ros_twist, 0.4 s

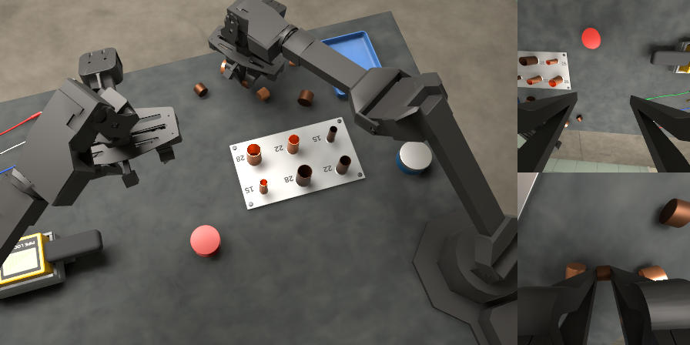R 547 -197 33, -3 0 -100, 78 62 -3, 13. L 347 27 237, 8 -6 -100, 8 99 -6, 62. Camera 51 -53 859, 34 -11 -93, -32 -95 0

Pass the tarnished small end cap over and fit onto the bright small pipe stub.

right_twist: {linear: {x: -0.051, y: 0.004, z: 0.079}, angular: {x: 0.09, y: 0.35, z: -0.39}}
right_gripper: {position: 0.010}
left_twist: {linear: {x: -0.012, y: -0.056, z: 0.001}, angular: {x: -0.14, y: -0.37, z: -0.33}}
left_gripper: {position: 0.058}
